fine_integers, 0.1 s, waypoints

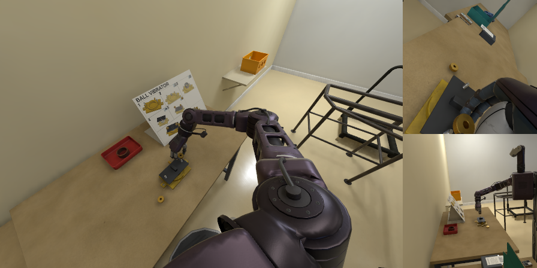R 453 -158 99, 0 0 -100, -18 98 0, 21, tips 13 22 105, 20 55 106, 5 54 105, -8 36 47, -18 35 43. Base. Head -34 49. Camera 116 -47 640, 54 -37 -75, -56 -83 0
45291,-15780,9906,-2873,31239,-8,2065,1278,2159,10464,1998,5519,10571,476,5449,10528,-830,3579,4727,-1823,3473,4290,0,0,0,-6001,8488

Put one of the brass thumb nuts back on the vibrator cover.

45392,-15786,9265,-2905,31223,4,683,1391,3656,10065,1879,4853,10374,544,4799,10331,-847,3459,4862,-1794,3475,4287,-2,-1,-7,-5973,8484
